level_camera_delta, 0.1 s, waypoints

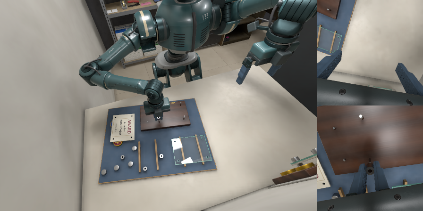R -50 610 369, 0 100 0, 99 0 17, 15. L 303 360 366, 0 100 0, 96 0 27, 110. Base. Camera 685, -7 81 59, 100 8 0

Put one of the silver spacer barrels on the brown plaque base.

R500507500500500500485 L500500500 B500500500
